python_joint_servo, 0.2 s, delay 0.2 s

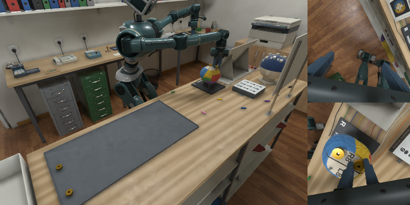R joints 94 -9 -91 33 -87 93 -61, 589 22 167, 0 -1 -100, 98 22 0, 23. L joints 121 72 -97 114 -71 107 -125, 368 331 284, 0 0 -100, 19 -98 0, 110. Torso joints 365. Base. Camera 536 -1217 642, -27 79 -56, 95 31 -2
right.servo_j([1.640, -0.153, -1.585, 0.577, -1.515, 1.620, -1.059])
right.gripper.move(0.023)
left.servo_j([2.116, 1.251, -1.685, 1.987, -1.246, 1.866, -2.177])
left.gripper.move(0.110)
torso.move(0.365)
base.move(0.000, 0.000, 0.000)

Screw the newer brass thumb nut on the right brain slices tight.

right.servo_j([1.643, -0.144, -1.591, 0.593, -1.505, 1.616, -0.094])
right.gripper.move(0.013)
